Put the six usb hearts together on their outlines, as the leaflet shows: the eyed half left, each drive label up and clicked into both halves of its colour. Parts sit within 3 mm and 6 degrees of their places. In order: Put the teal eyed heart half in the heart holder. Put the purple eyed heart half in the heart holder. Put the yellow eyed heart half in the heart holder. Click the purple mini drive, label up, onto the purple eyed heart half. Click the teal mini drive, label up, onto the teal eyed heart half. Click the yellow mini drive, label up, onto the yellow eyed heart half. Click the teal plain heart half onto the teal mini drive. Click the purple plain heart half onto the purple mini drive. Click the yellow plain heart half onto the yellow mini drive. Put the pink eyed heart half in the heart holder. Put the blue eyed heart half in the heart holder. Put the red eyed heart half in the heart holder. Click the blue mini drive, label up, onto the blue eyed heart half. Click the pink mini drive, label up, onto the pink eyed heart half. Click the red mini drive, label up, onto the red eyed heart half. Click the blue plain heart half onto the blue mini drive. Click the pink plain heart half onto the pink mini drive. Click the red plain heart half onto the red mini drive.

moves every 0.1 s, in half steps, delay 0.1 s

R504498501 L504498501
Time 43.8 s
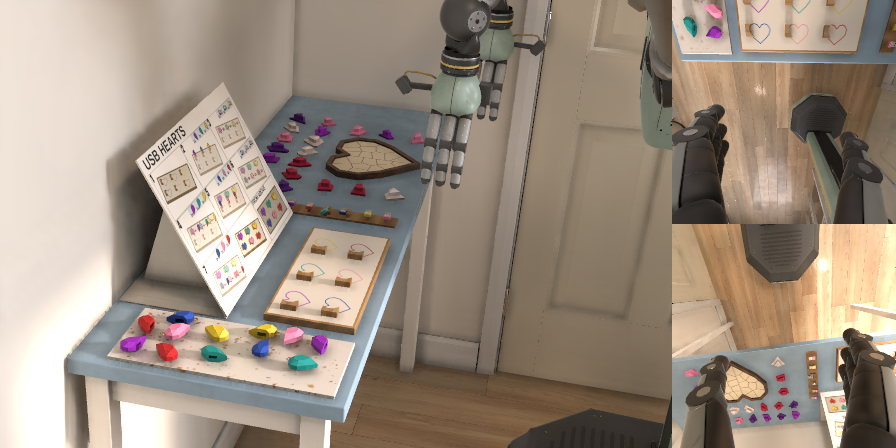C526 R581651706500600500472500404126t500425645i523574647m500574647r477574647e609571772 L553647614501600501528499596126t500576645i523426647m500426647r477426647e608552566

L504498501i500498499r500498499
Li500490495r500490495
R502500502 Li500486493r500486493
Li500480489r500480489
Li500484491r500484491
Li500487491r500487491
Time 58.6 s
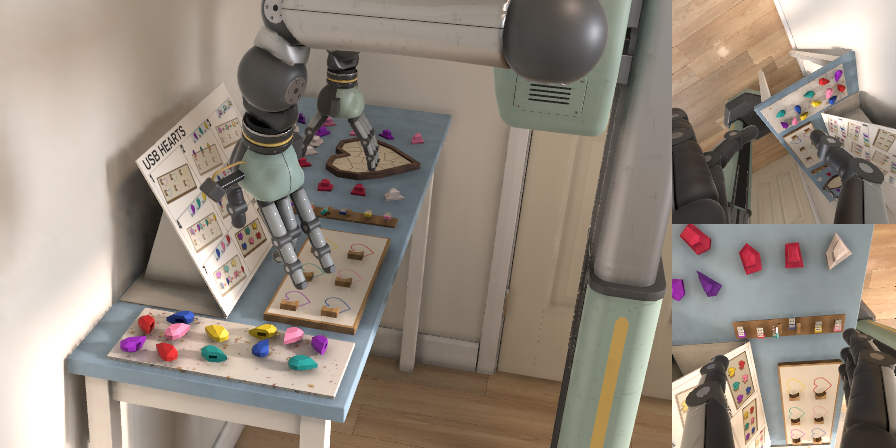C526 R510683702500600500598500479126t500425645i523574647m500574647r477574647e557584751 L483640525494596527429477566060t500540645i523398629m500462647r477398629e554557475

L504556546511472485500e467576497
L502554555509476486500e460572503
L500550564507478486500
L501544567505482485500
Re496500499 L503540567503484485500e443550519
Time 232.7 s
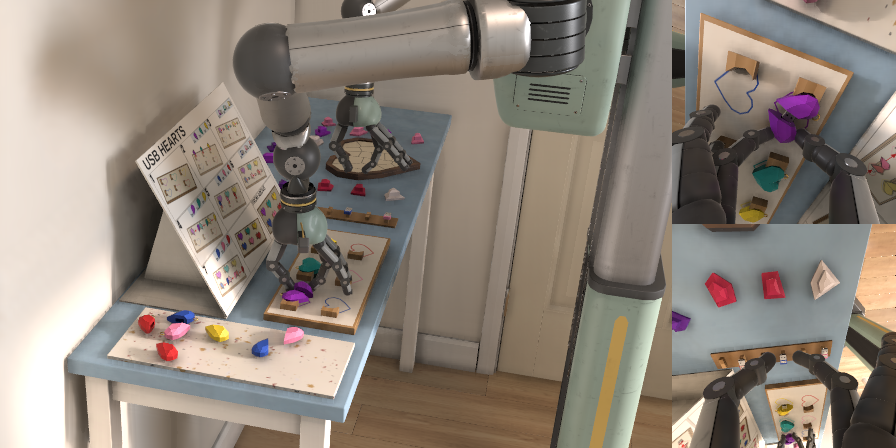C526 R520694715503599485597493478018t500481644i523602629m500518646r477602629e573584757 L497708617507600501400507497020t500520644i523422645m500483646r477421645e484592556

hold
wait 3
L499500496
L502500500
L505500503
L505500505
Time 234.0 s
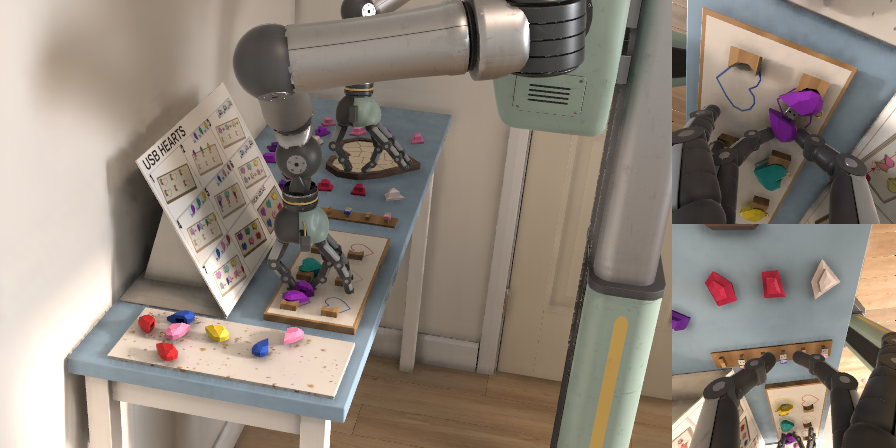C526 R520693715503599485597493478018t500481644i523602629m500518646r477602629e573584757 L497708618507600501400507497020t500521644i523422645m500483646r477421645e484593557

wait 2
L500500498
L499500496
L496498493
L496498491500498500500
L498500490
L498500492
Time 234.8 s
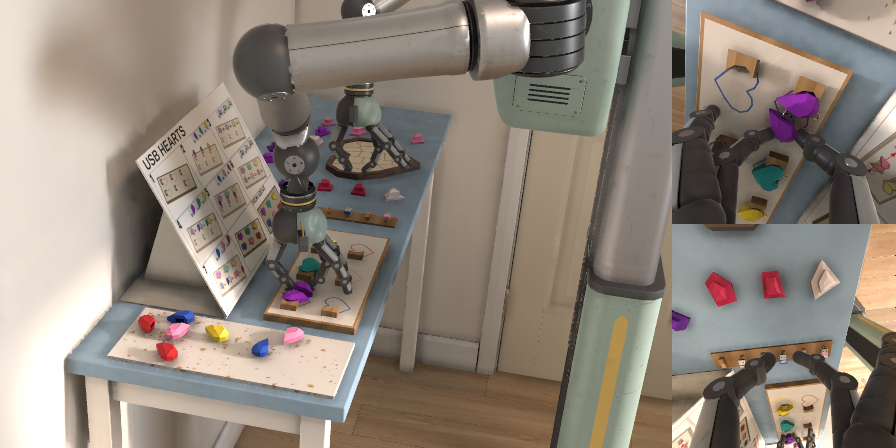C526 R520693715503599485597493478018t500481644i523602629m500518646r477602629e573584757 L496708617508600501400508496020t500521644i523422645m500483646r477421645e484592556

L498500490
L498500490
L498500490
hold
hold
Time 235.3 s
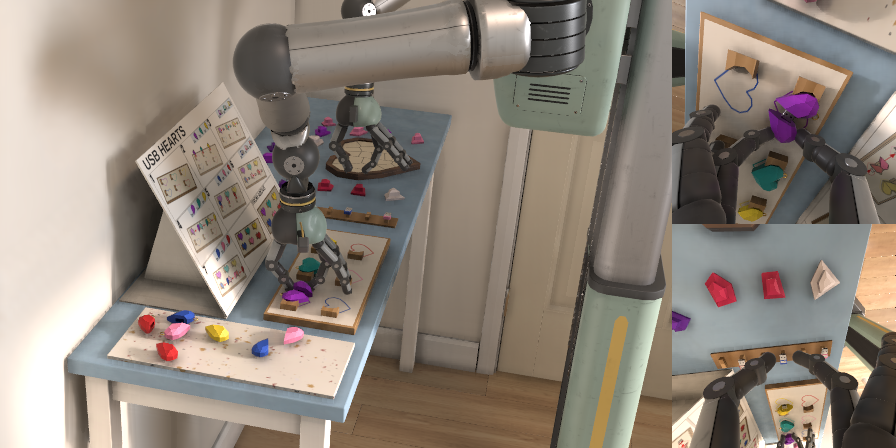C526 R520693715503599485597493478018t500481644i523602629m500518646r477602629e573584757 L496708617508600501400508496020t500521644i523422645m500483646r477421645e484592556

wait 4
L501500494
L504502499
L507502503
L507500505
hold
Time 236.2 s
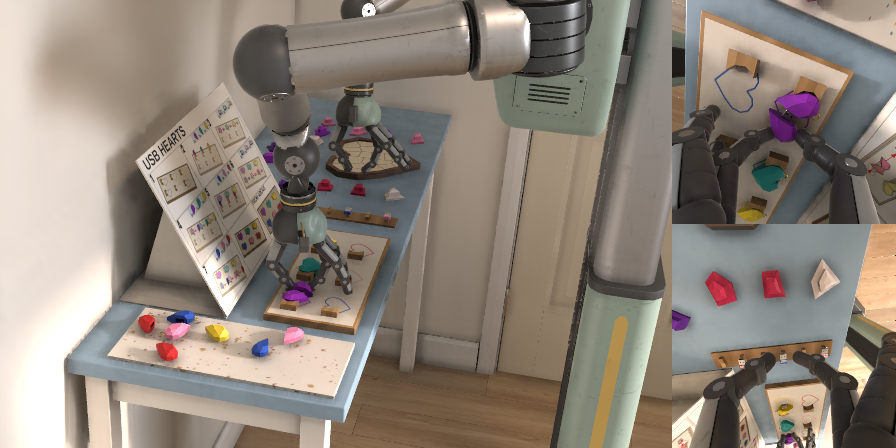C526 R520693714503599485597493478018t500481644i523602629m500518646r477602629e573584757 L497708617508600501400508496020t500521644i523422645m500483646r477422645e484593556

hold
hold
L502500500
hold
hold
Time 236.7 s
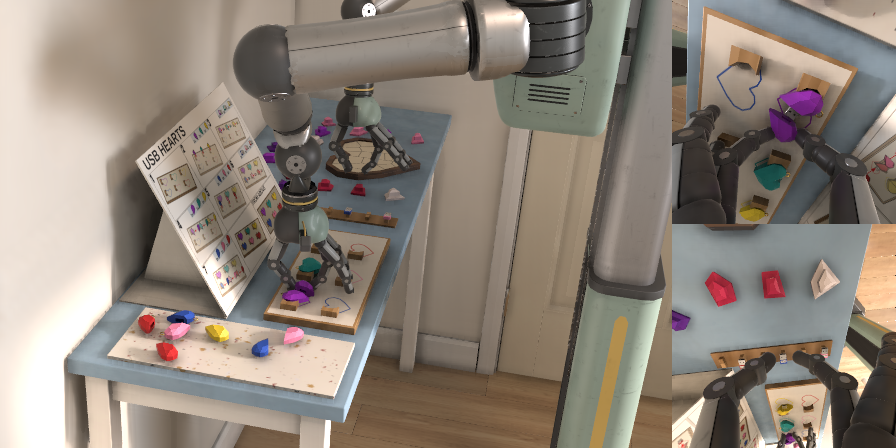C526 R520693715503599485597493478018t500481644i523602629m500518646r477602629e573584757 L497708618508600501400508496020t500521644i523422645m500484646r477422645e484593557

hold
L502500498
L501500496
L498500492
L498500490
L498500490
L498500490
L498500490
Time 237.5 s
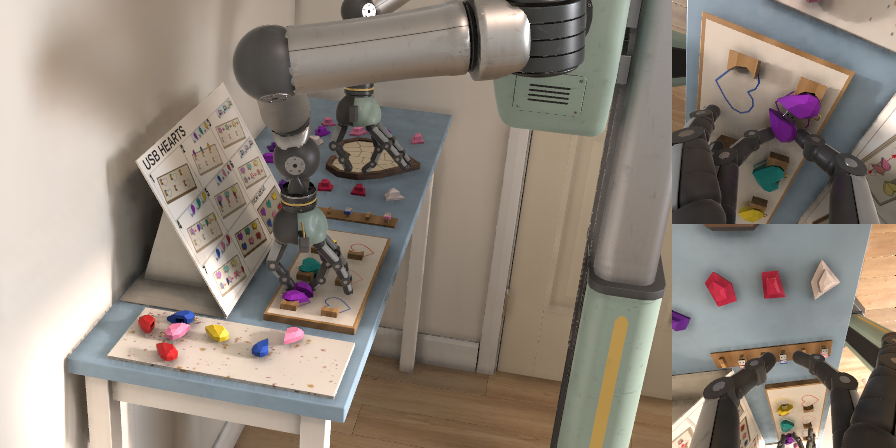C526 R520693715503599485597493478018t500481644i523602629m500518646r477602629e573584757 L497708617508600501400508496020t500521644i523422645m500483646r477421645e484593556

L498500490
hold
hold
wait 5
L501500496
L502500500
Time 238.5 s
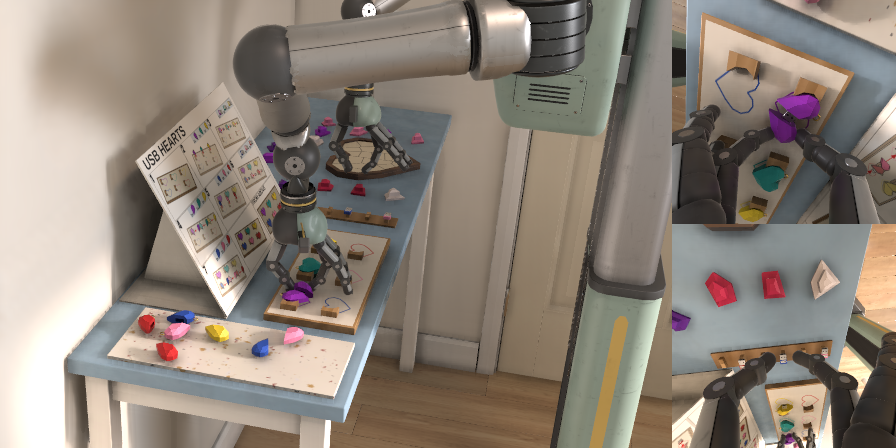C526 R520693715503599485597493478018t500481644i523602629m500518646r477602629e573584757 L497708617508600501400508496020t500521644i523422645m500483646r477421645e484593555

L503502503
L506500507
hold
hold
hold
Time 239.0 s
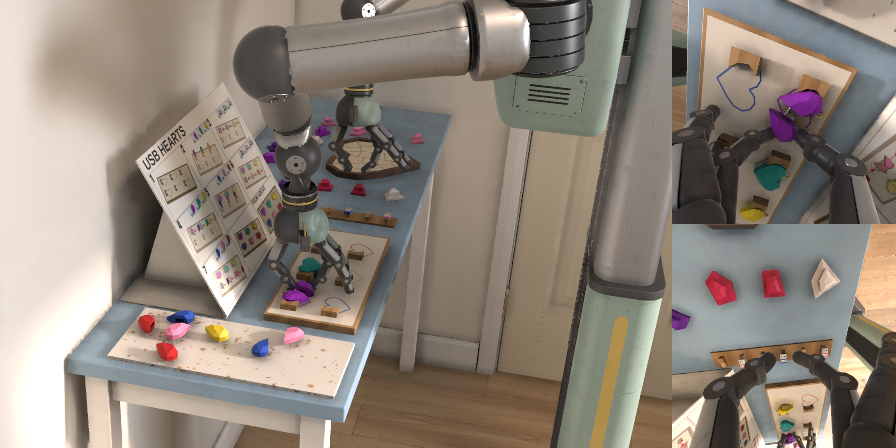C526 R520693714503599485597493478018t500481644i523602629m500518646r477602629e573584757 L497708618508600501400508496020t500521644i523422645m500483646r477421645e484593557

hold
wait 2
Lm500518492
hold
hold
L500502498
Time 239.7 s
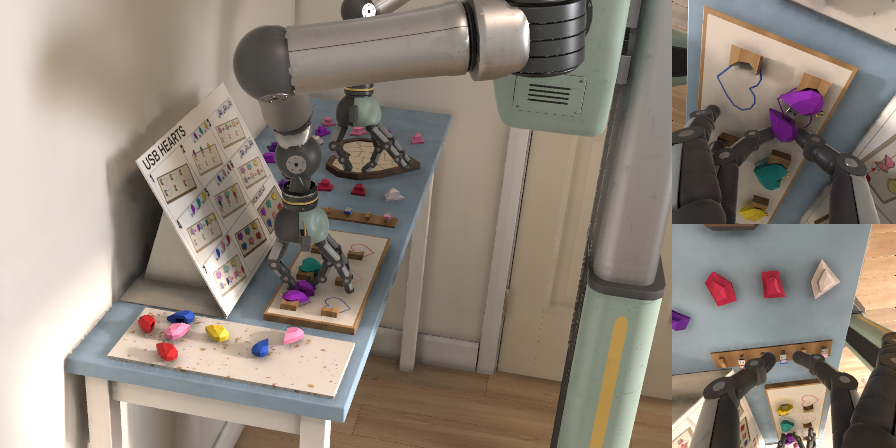C526 R520693715503599485597493478018t500481644i523602629m500518646r477602629e573584757 L497708618508600501400508496020t500521644i523422645m500484646r477421645e484593557

L499502496500498500500e499496504
L498502492
L496502491
L495502489
L495502489
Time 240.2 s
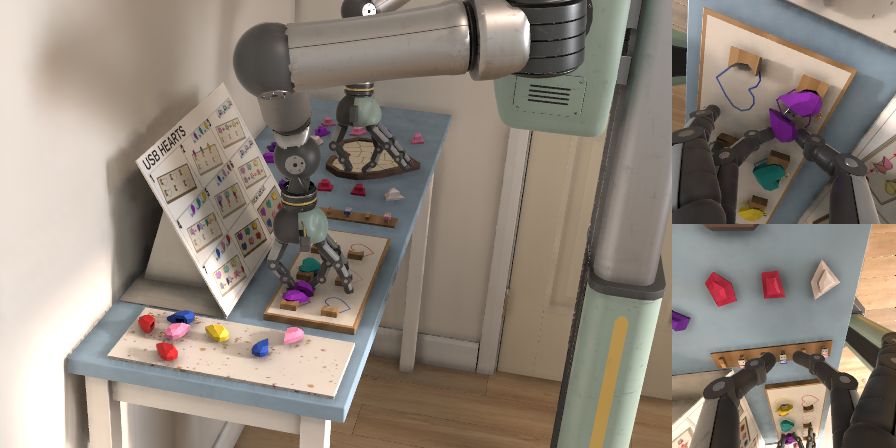C526 R520693715503599485597493478018t500481644i523602629m500518646r477602629e573585757 L497708618508600501400508496019t500521644i523422645m500484646r477421645e484592557

L498502490
L497502488
hold
hold
hold
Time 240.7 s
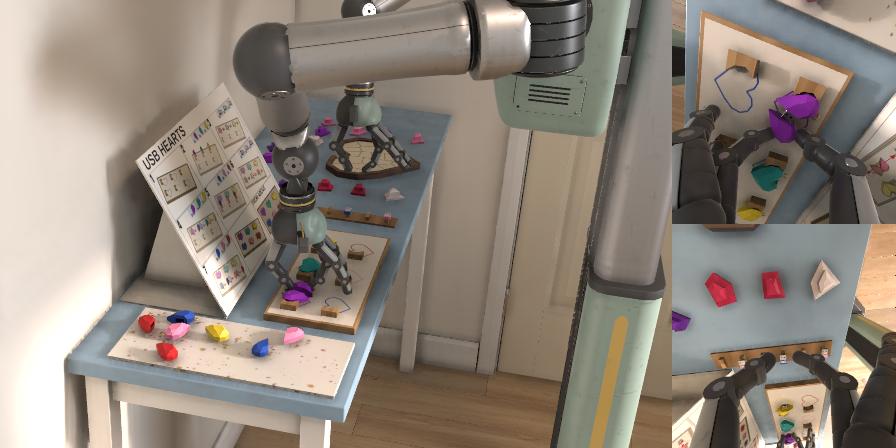C526 R520693715503599485597493478018t500481644i523602629m500518646r477602629e573585757 L496708617508600501400508495020t500521644i523422645m500483646r477421645e484592556

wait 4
L501502494
L504502499
L505500503
L507500505
L505500505
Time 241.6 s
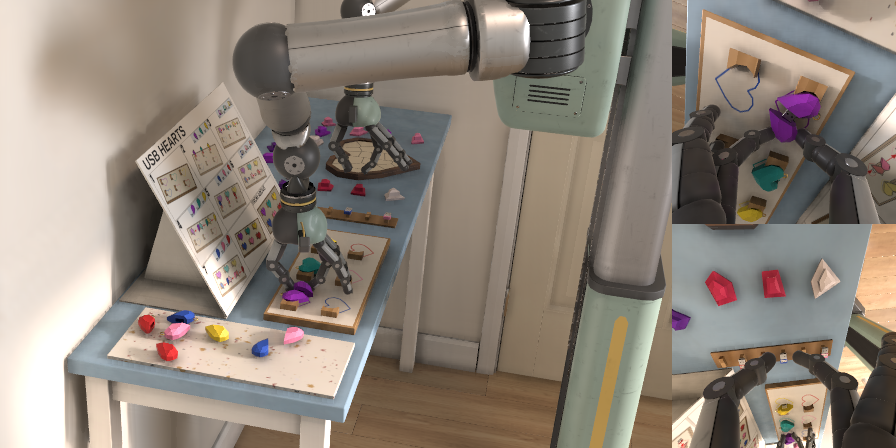C526 R520693714503599485597493478018t500481644i523602629m500518646r477602629e573585757 L497708618508600501400508495020t500521644i523422645m500484646r477421645e484592557

hold
hold
hold
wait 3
L501500496
L499500494
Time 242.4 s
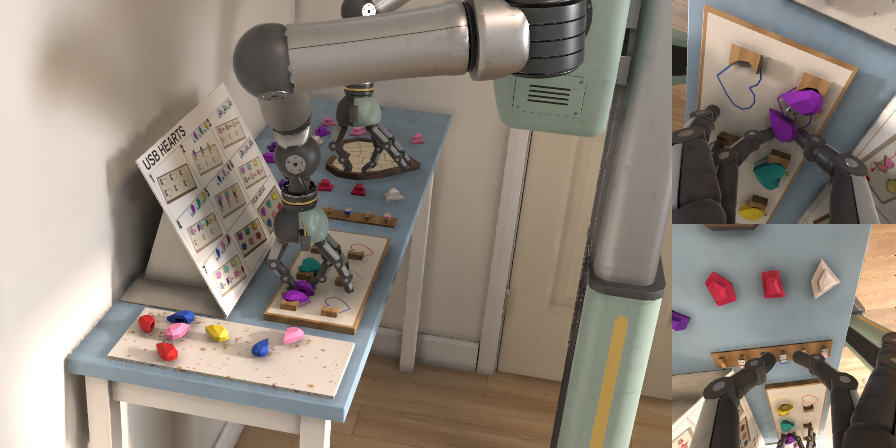C526 R520693715503599485597493478018t500481644i523602629m500518646r477602629e573585757 L497708618508600501400508495020t500521644i523422645m500484646r477421645e484592558

L498500492500502500500
L496500491
L498500490
L498500490
L498500490
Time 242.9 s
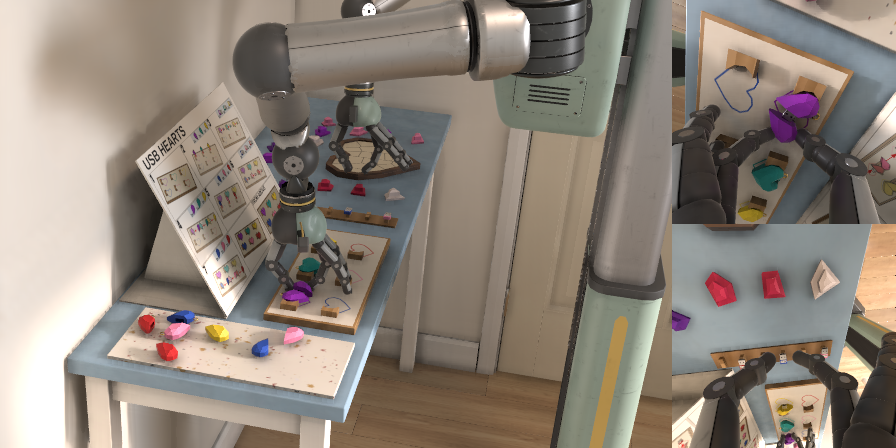C526 R520693715503599485597493478018t500481644i523602629m500518646r477602629e573585757 L496708617508600501400508496020t500521644i523422645m500484646r477421645e484592556

L498500490
hold
L498500490
hold
hold
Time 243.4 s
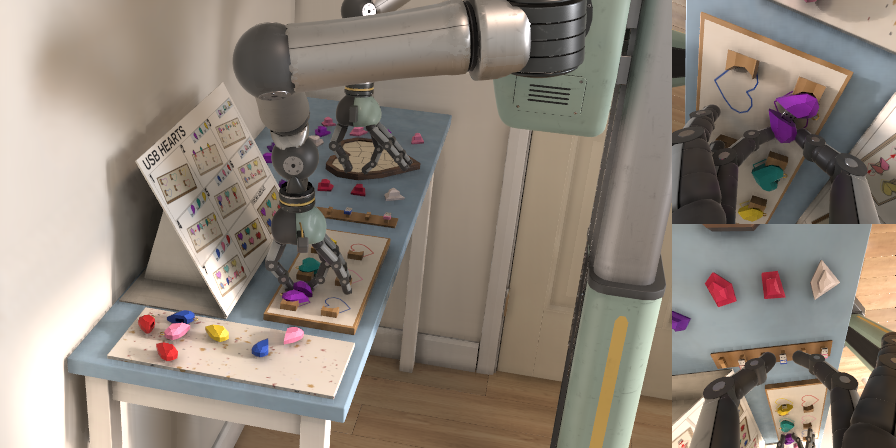C526 R520693715503599485597493478018t500481644i523602629m500518646r477602629e573585757 L496708617508600501400508496020t500521644i523422645m500483646r477421645e484592556

hold
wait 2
L501502494
L503502497
L507500503
L507500505
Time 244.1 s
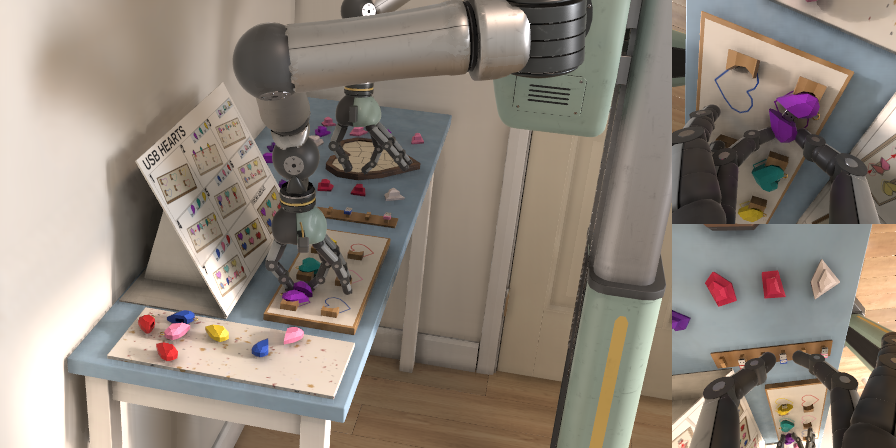C526 R520693715503599485597493478018t500481644i523602629m500518646r477602629e573585757 L496708617508600501400508496020t500521644i523422645m500484646r477422645e484592556

hold
L504500501
hold
hold
hold
